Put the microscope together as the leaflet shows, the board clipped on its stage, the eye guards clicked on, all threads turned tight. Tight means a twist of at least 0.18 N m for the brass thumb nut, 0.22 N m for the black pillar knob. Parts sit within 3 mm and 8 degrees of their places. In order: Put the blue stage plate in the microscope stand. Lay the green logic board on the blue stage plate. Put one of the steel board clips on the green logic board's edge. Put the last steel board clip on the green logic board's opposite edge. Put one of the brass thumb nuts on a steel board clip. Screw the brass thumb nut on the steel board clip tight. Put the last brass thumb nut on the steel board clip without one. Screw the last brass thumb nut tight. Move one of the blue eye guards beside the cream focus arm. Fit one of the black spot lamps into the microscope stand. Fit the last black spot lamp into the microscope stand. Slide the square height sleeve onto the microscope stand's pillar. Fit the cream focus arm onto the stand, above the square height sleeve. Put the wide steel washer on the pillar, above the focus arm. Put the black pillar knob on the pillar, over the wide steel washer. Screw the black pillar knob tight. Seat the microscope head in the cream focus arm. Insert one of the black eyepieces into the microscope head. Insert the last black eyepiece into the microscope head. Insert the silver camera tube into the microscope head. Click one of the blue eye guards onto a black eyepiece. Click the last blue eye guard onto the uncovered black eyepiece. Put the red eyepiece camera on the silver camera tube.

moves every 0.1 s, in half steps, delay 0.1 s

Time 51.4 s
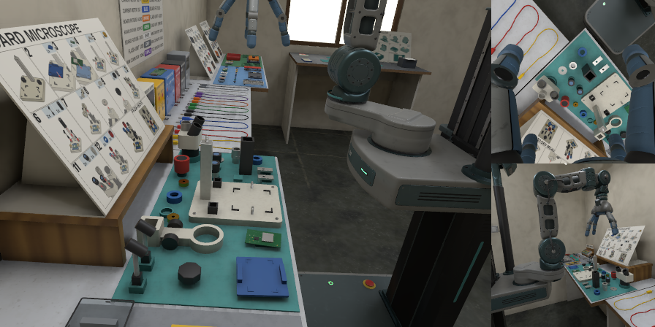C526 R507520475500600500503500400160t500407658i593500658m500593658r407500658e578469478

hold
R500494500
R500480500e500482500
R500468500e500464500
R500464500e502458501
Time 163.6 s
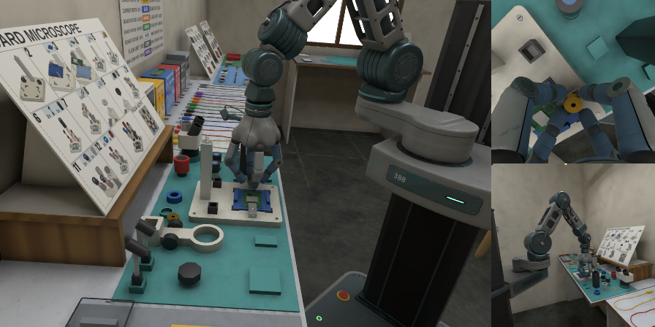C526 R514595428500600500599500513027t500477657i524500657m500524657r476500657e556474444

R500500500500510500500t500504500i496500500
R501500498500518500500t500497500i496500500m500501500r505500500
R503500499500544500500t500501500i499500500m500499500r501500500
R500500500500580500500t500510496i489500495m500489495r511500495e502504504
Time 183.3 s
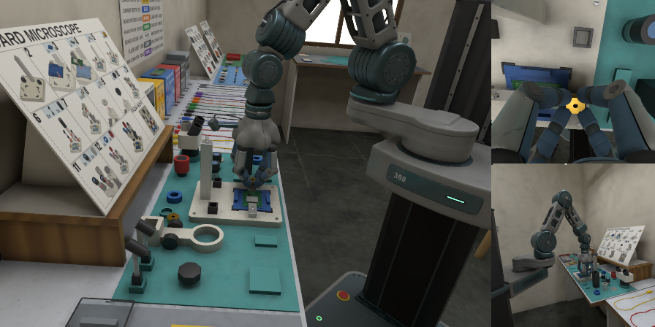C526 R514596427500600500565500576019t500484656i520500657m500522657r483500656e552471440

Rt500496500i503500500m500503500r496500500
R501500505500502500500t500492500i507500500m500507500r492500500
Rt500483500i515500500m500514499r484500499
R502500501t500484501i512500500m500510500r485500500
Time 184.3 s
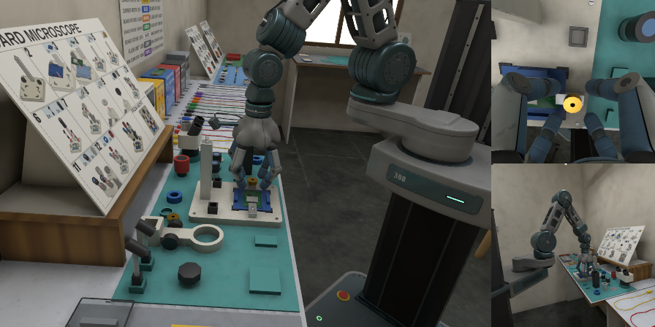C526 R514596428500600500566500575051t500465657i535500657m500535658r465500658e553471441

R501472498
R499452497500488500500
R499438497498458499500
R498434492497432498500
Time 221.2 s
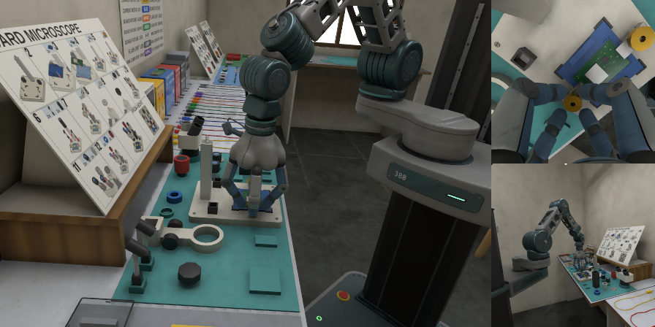C526 R514595400500600500599500515030t500475657i525500658m500525657r475500658e555479430

R502500501500456500500
hold
hold
hold
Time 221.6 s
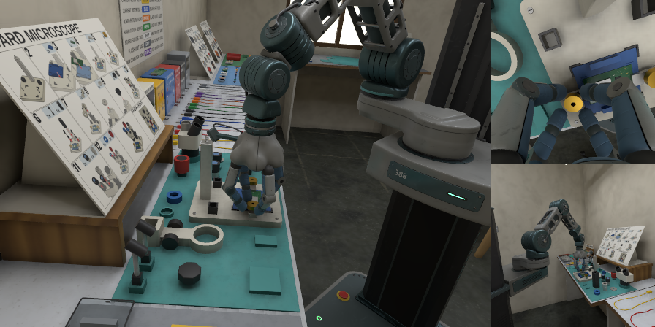C526 R514595400500600500590499544030t500475657i525500658m500525657r475500658e555479430

hold
hold
R500502500
R500504500
hold
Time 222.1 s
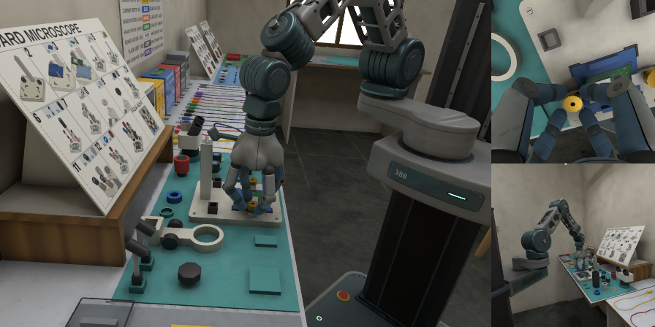C526 R514595400500600500590500543030t500475657i525500658m500525657r475500658e555480430

hold
hold
R500500500500502500500t500505500i495500500m500495500r506500500
R500500500500506500500
R500500500500514500500t500505500i495500500m500495500r506500500
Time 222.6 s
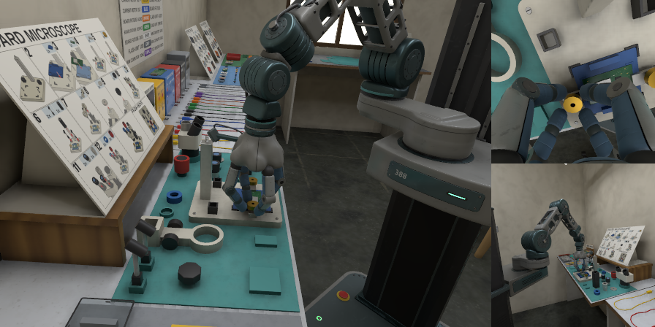C526 R514596400500600500591500541024t500478658i522500658m500522657r478500658e555480430

R500500500500528500500t500500499i495500500m500495500r506500500
R500500500500562500500t500504498i494500497m500494497r507500497
R500500500500594500500t500512494i483500491m500483491r518500490
R500500500500608500500t500519491i473500484m500474484r528500483e503504502
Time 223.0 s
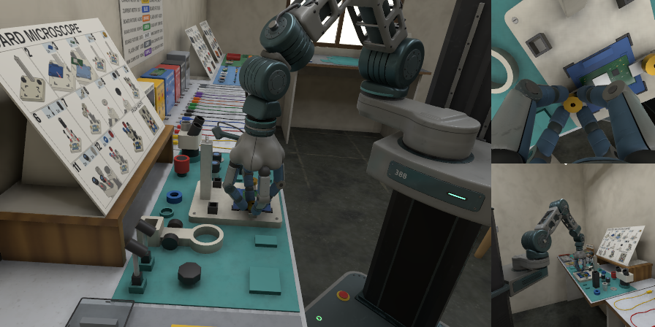C526 R514595400500600500600500510021t500479657i520500658m500520658r480500659e555479430

R500498500502612501500t500519489i472500482m500472482r530500480
R500498500502612501500t500518490r529500482
R500498500500612500500r529500481
R500498500500612500500e506500506
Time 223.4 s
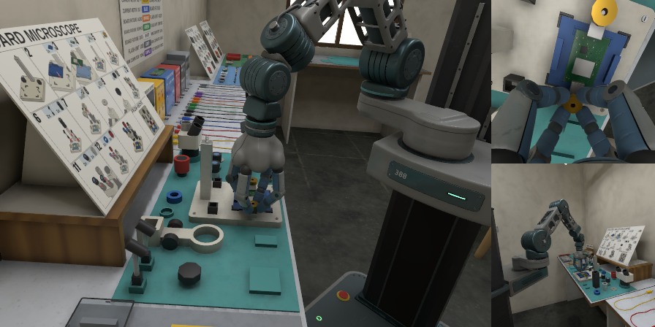C526 R514596400500600500575500434019t500481656i519500657m500519657r481500658e555479430

R500498500500612500500
R500498500500612500500
R500498500500612500500
R500498500500612500500e504502500
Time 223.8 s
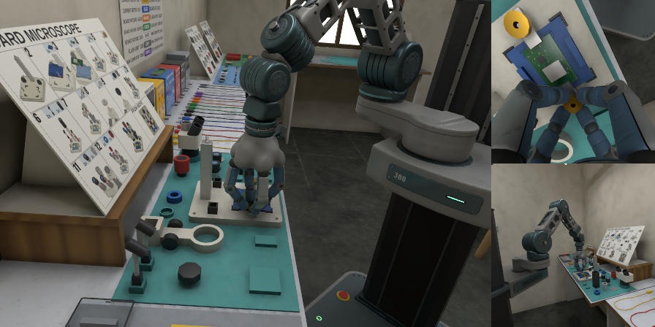C526 R514596400500600500492500400019t500481656i519500657m500519657r481500657e555480430

R500498500500614500500
R500498500500614500500
R500498500500612500500
R500496500500612500500e505502503
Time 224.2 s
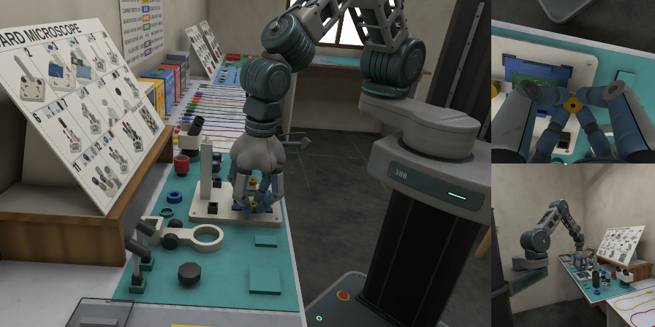C526 R514596400500600500421500439019t500481656i519500657m500519657r481500657e556480430

R500496500500612500500
R500498500500612500500
R500498500500612500500
R500496500499612502500e508500507
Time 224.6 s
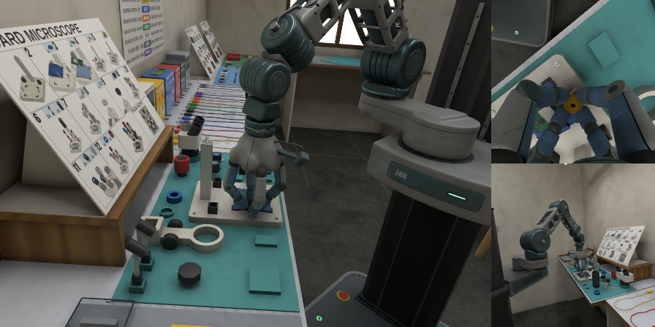C526 R514596400500600501400500507019t500481656i519500657m500519657r481500657e556480430

R500496500499612502500
R501496498500612500500
R500498500500612500500
R500496500500612500500e507500504
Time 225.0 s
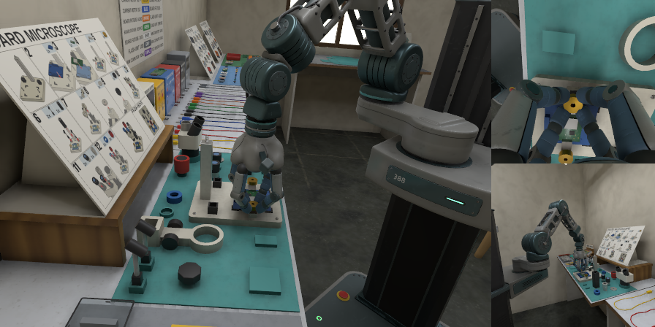C526 R514596400500600500445500584019t500481656i519500657m500519657r481500657e556481431

R500496500500612500500
R501498498499612502500
R501496498500612500500
R500496500500612500500e507504504
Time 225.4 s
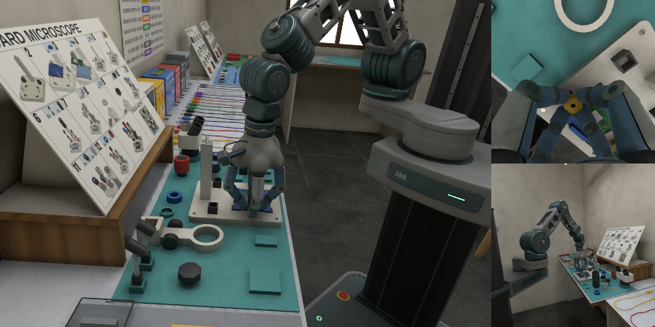C526 R514596400500600500515500599019t500481656i519500657m500519657r481500657e556481431

R500496500500606500500
R500496500499568502500
hold
hold
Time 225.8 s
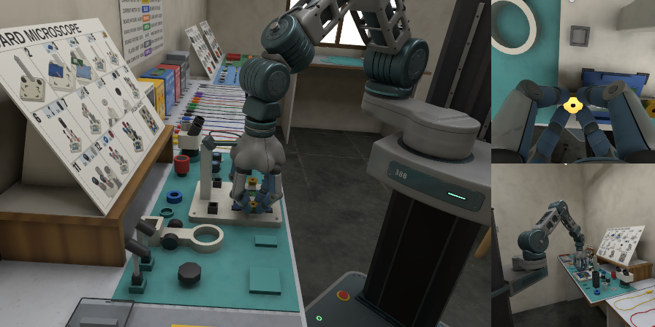C526 R514596400500600500569500573019t500481656i519500657m500519657r481500657e557482431

hold
R500496500500500500500
Rt500513494i479500488m500478488r523500487
R500496500500496500500t500505498i492500496m500492496r508500496
R500498500500490500500t500499500i501500500m500501500r499500500
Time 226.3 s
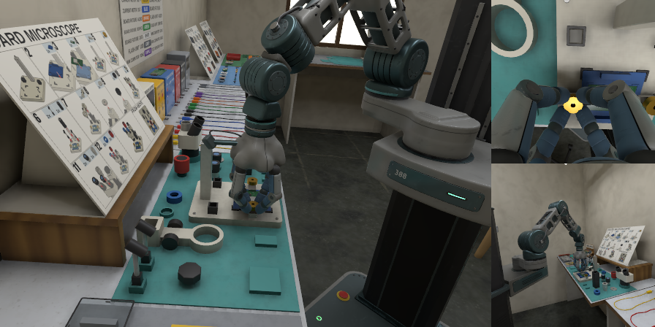C526 R514596400500600500567500574020t500480657i520500657m500520657r480500658e557482431

R500498500500478500500t500497500i503500500m500503500r497500500
R500498500500462500500t500497500i503500500m500503500r497500500
R500500500500432500500
R501500498500406500500
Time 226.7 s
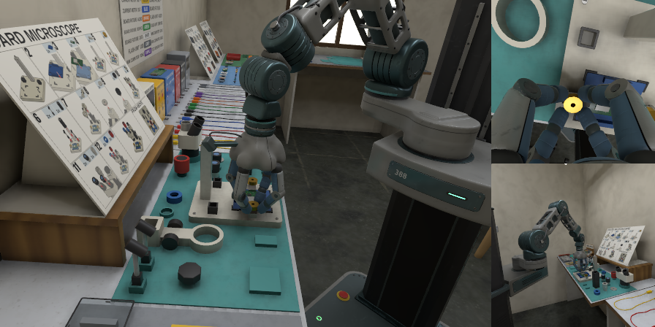C526 R514596400500600500543500590027t500477657i523500657m500523657r477500658e556481431

R501500498500392500500i501500500m500501500r498500500e503502499
R502500501500390500500i501500500m500501500
R501500503500390500500
R500500500500388500500t500499500i501500500m500501500
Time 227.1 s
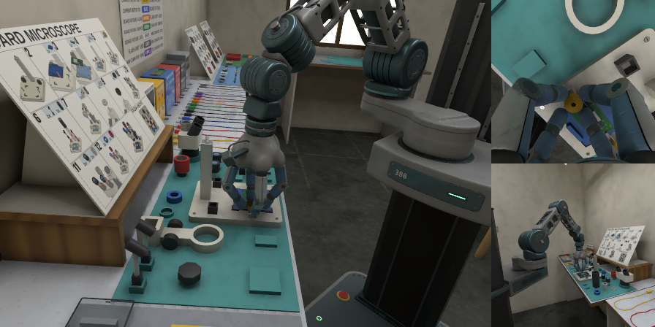C526 R514596400500600500465500594028t500477657i524500657m500524657r476500658e556481431

R500500500500388500500e498504499
R500500500500390500500t500499500i501500500m500501500
R500500500500390500500
R500500500500390500500t500499500
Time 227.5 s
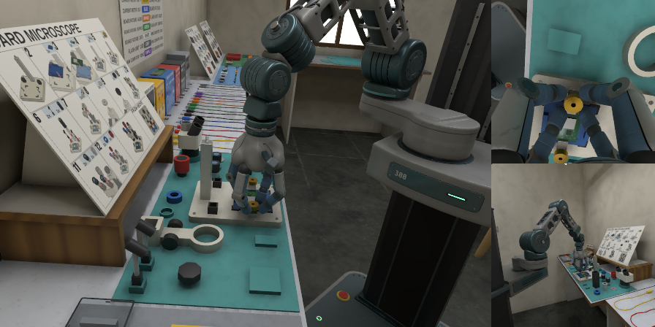C526 R514596400500600500408500539030t500476657i525500657m500525657r475500658e556480431

R500500500500388500500e500502500
R500500500500388500500
R500500500500390500500
R500500500500390500500
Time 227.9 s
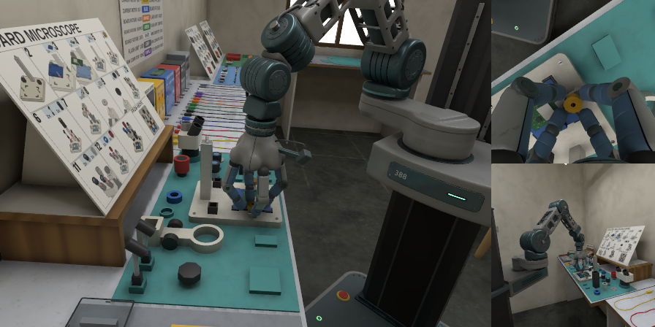C526 R514596400500600500409500459031t500475657i525500657m500525657r475500658e556480431

R500500500502390501500e502502497
R501500498502388501500
R501500498500388500500
R500500500501390498500
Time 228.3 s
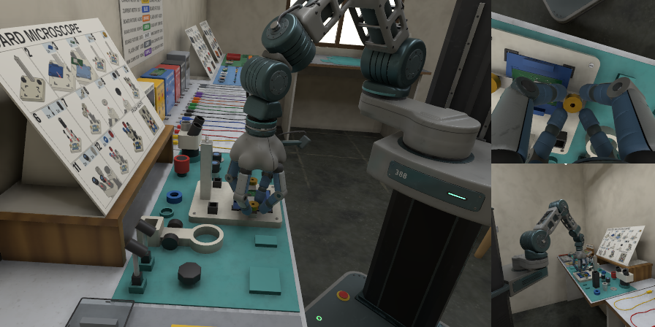C526 R514596400500600500468500405031t500475657i525500657m500525657r475500658e556480430

R499500502500390500500e500502500
R500500500500390500500
R500498500500390500500
R499500497500388500500
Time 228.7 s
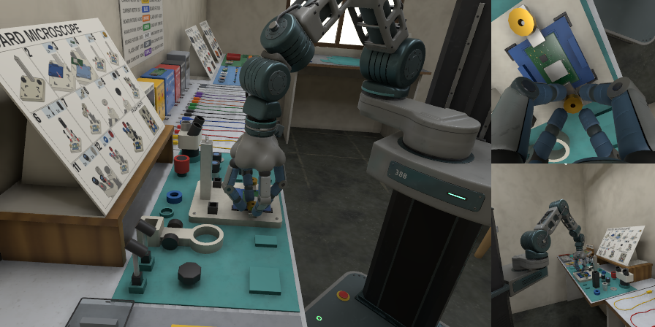C526 R514596400500600500547500412031t500475657i525500657m500525657r475500658e555480430

R500500500500388500500e500500500
R502500501500390500500
R500498500500390500500
R498500499500388500500e503502499
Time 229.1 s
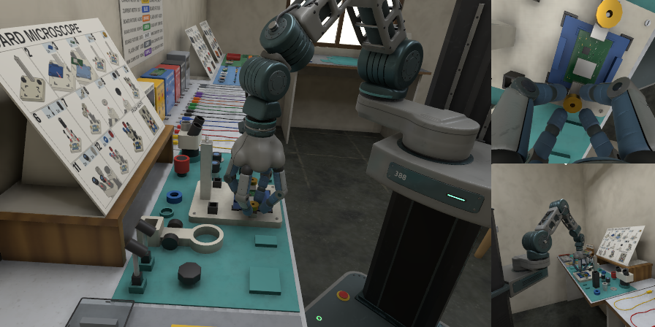C526 R514596400500600500597500474031t500475657i525500657m500525657r475500658e555479430

R500500500500388500500
R502500501500398500500
R500500500499436502500
R500500500500476500500
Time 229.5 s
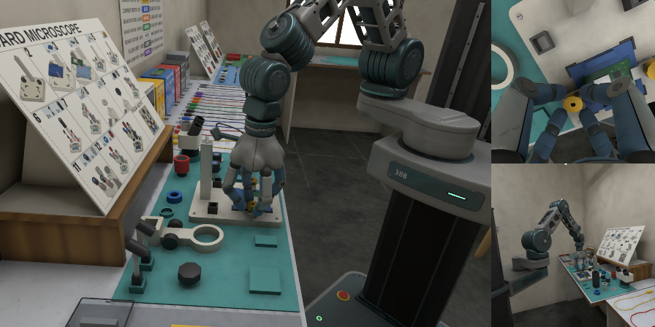C526 R514596400500600500591500541031t500475657i525500657m500525657r475500658e555479430

R502498501500496500500
hold
Rt500505500i495500500m500495500r506500499
R500500500500502500500t500509500
R500500500500506500500t500504500m500495500r506500500
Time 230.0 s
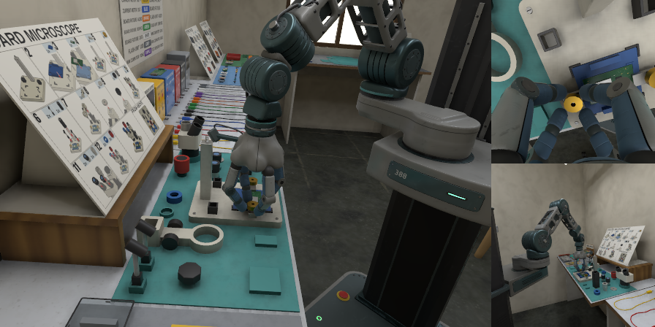C526 R514596400500600500590500543026t500478657i523500657m500523657r478500657e555479430

R500500500500514500500t500499500i499500500m500495500r500500501
R500502500500528500500t500506497i489500495m500489495r510500495
R500502500500562500500t500515493i479500489m500479489r521500488e503506502
R500500500500594500500t500518491i475500486m500476485r525500485
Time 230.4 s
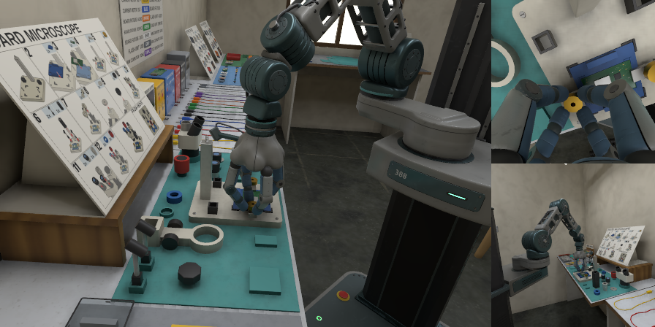C526 R514596400500600500596500527021t500480657i520500657m500519658r481500657e555480430

R500500500500610500500t500518490i473500484m500474484r526500484
R500500500500612500500t500519490m500473483r527500483
R500498500500612500500i473500483e500504500
R500498500500612500500
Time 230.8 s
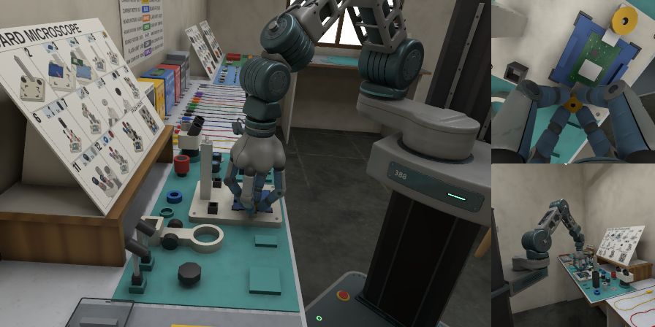C526 R514596400500600500587500451019t500481657i519500657m500519657r481500657e555480430

R500498500500612500500
R500498500500612500500
R500498500500612500500e503504502
R500498500500612500500
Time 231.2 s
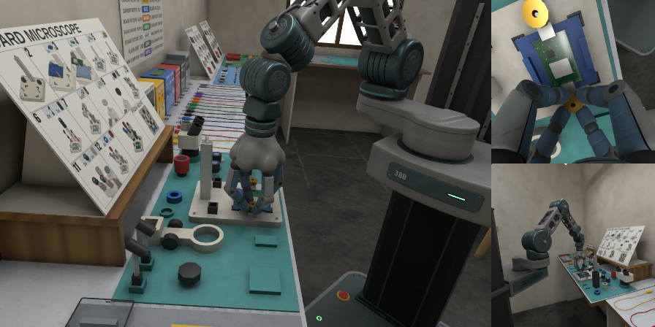C526 R514596400500600500523500403019t500481657i519500657m500519657r481500657e555480430

R500498500500612500500
R500498500500612500500
R500498500500614500500e503504502
R500498500500614500500
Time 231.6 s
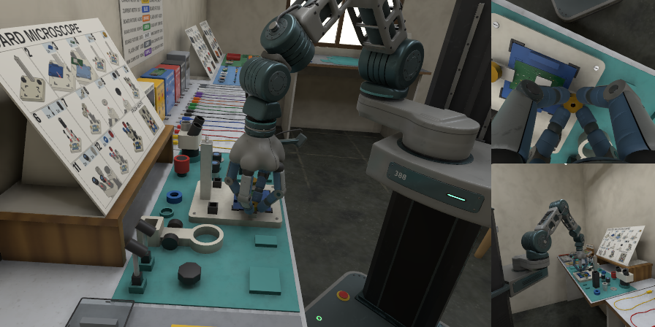C526 R514596400500600500435500424019t500481657i519500657m500519657r481500657e556480430

R500498500500612500500
R500498500500612500500
R501498498500612500500e505502503
R501498498500612500500
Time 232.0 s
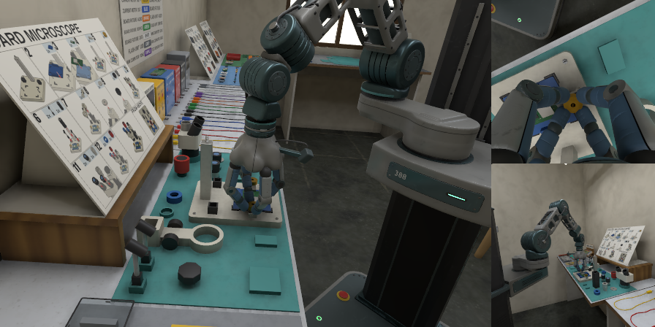C526 R514596400500600501401500486019t500481657i519500657m500519657r481500657e556481430

R501498498499612502500i474499484r527499483
R500498500500612500500
R500498500500612500500e505502503
R500498500500612500500
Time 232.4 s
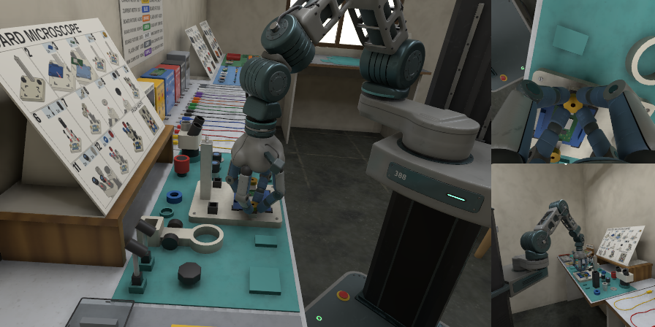C526 R514596400500600501423500564019t500481657i519500656m500519657r481500657e556481431

R500498500499612502500t500518490i474499484r528499483
R500498500499612502500i473499484r527499483
R500498500500612500500i474499484r527499483e505502503
R500498500500612500500i474499484r527499483
